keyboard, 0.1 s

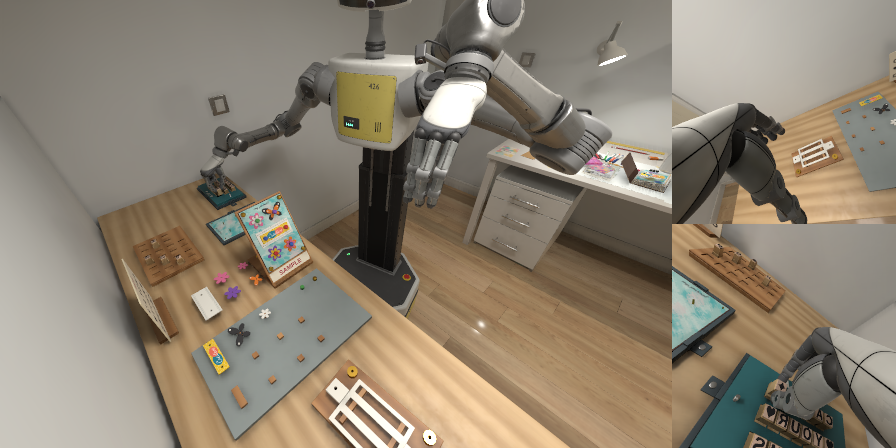R -564 649 1090, 0 100 0, -76 0 -65, 4, tips 16 36 134, 18 64 135, 7 49 68, -11 47 60. L 141 238 410, 0 100 0, 52 0 85, 104, tips 9 10 133, 25 -112 135, 7 -113 135, -11 -113 131. Base. Camera 712, -3 63 78, 100 4 0

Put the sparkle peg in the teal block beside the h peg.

R> a1 f1 i1 e1 x4
